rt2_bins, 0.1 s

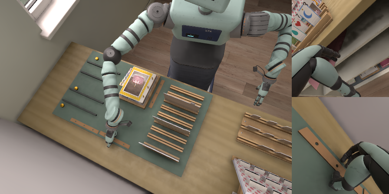R 731 -332 769, -2 -8 -100, 98 -20 0, 14, tips 14 21 91, 14 59 91, 5 37 63. L 287 384 720, -1 0 -100, -100 0 1, 81, tips 13 10 103, 18 -89 104, 3 -90 105. Base. Camera 839 -5 1832, -34 -19 -92, -26 96 -10

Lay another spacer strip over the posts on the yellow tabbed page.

0 128 128 128 127 128 128 225 128 128 128 128 127 128 128 128 128 128 128 128 128 128 128 0 128 128 128 128 128 128 128 128 128 128 128 128
